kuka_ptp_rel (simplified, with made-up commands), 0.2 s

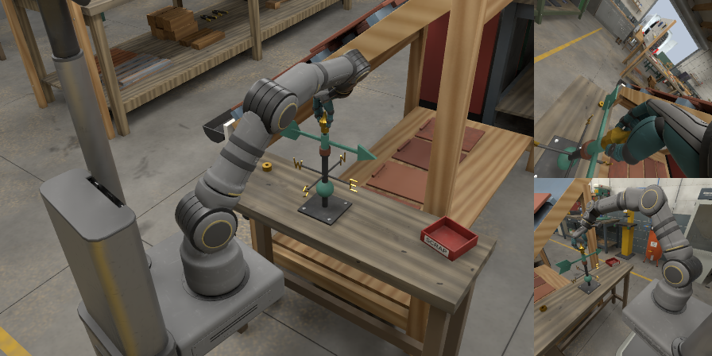R joints 12 34 24 72 23 66 -79, 547 131 1043, 0 -1 -100, 21 98 -1, 23, tips 14 18 105, 18 54 105, 3 54 105. Torso joints 550. Base. Camera -363 -721 1758, 51 63 -58, 74 -67 -6

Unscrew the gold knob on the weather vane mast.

PTP_REL {A1 -4.16, A2 10.74, A3 1.54, A4 -17.87, A5 -4.71, A6 16.29, A7 -9.77}
GRIP(8.2)
SET_index({index_x -0.6, index_y 1.6, index_z 1.5})
SET_middle({middle_x 0.5, middle_y 1.0, middle_z 0.4})
